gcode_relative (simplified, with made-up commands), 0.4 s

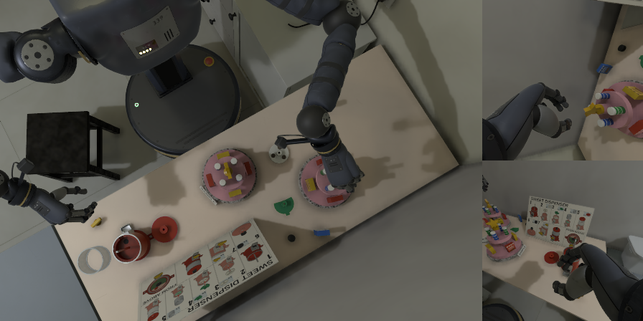R 330 -379 202, 3 52 -85, 100 0 4, 30, tips 15 24 124, 24 69 125, 7 69 125, -10 40 66, -21 39 59. L 642 243 249, 28 52 -80, -91 40 -6, 22, tips 15 -28 124, 24 -65 126, 7 -65 125, -10 -41 64, -22 -40 58. Camera 571 -38 1201, -11 7 -99, 53 85 0

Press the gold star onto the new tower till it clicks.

T2 G91 G1 X1.4 Y3.5 Z42.2 A0.0 B0.0 C0.0 S21.9
T2 M100 (ring) 0.0 0.6 1.1
T2 M100 (little) 1.1 1.5 1.9
